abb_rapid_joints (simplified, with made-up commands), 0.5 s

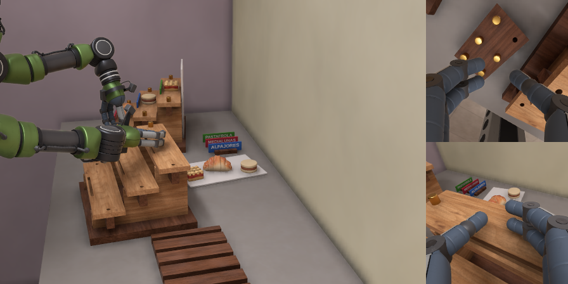R joints -29 -13 86 91 -46 -4, 449 94 208, 79 56 -26, 58 -82 0, 21, tips 0 -20 145, 12 18 147, -12 18 147. L joints 28 -18 112 34 -91 91, 344 309 164, -2 12 -99, 47 -88 -11, 28, tips 0 23 146, 12 -22 147, -12 -22 147. Torso joints 816. Base. Camera 308 -1334 753, 19 91 -37, 98 -21 0
T_ROB_R: MoveAbsJ [-29.4,-12.9,85.5,90.9,-45.7,-3.6], v10, fine, tool0;
T_ROB_R: g_MoveTo 20.5;
T_ROB_R: Set_thumb [0.0,-19.5,145.3];
T_ROB_R: Set_index [11.5,18.0,146.9];
T_ROB_R: Set_middle [-11.5,18.3,146.6];
T_ROB_L: MoveAbsJ [27.9,-17.9,111.6,33.6,-91.3,90.6], v10, fine, tool0;
T_ROB_L: g_MoveTo 28.0;
T_ROB_L: Set_thumb [0.0,23.2,145.6];
T_ROB_L: Set_index [11.5,-22.0,146.9];
T_ROB_L: Set_middle [-11.5,-21.8,146.7];
Set_torso [815.7];
Set_base [0.0,0.0,0.0];

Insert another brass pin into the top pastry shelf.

T_ROB_R: MoveAbsJ [-29.5,-13.0,85.6,90.9,-45.7,-3.6], v10, fine, tool0;
T_ROB_R: g_MoveTo 20.3;
T_ROB_R: Set_thumb [0.0,-19.6,145.2];
T_ROB_R: Set_index [11.5,18.6,146.4];
T_ROB_L: MoveAbsJ [32.2,-14.8,93.3,36.2,-88.7,72.8], v200, fine, tool0;
T_ROB_L: Set_thumb [0.0,23.0,145.6];
T_ROB_L: Set_index [11.5,-22.1,146.9];
T_ROB_L: Set_middle [-11.5,-21.2,146.8];
Set_base [-0.1,0.1,0.0];
